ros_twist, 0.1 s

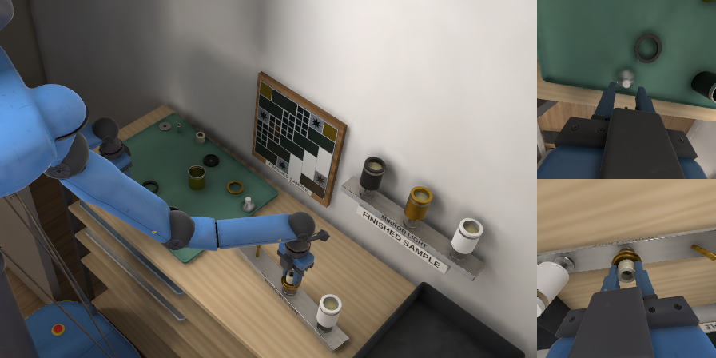R 498 -571 95, 1 0 -100, 9 100 0, 30. L 394 56 93, 15 0 -99, -1 -100 0, 38. Base. Camera -368 -1126 1573, 54 42 -73, 68 -73 8

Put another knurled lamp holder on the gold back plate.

right_twist: {linear: {x: 0.001, y: -0.001, z: 0.005}, angular: {x: 0.01, y: 0.02, z: -1.02}}
right_gripper: {position: 0.043}
left_twist: {linear: {x: 0.000, y: 0.000, z: 0.000}, angular: {x: 0.00, y: 0.00, z: 0.00}}
left_gripper: {position: 0.038}
cmd_vel: {linear: {x: 0.000, y: 0.000}, angular: {z: 0.00}}
